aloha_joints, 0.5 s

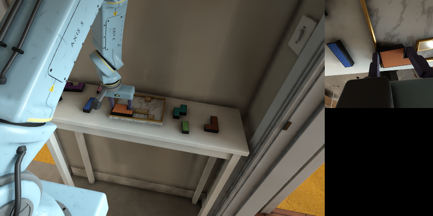R joints 18 42 22 121 -58 20 40, 516 -2 886, 14 1 -99, 5 -100 0, 55. Torso joints 569. Camera -17 -231 1351, 77 7 -64, 16 -98 9
[0.310, 0.727, 0.391, 2.120, -1.006, 0.358, 0.704, 0.77, 0.569]

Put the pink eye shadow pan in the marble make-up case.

[0.347, 0.696, 0.451, 2.112, -0.969, 0.419, 0.642, 0.77, 0.569]
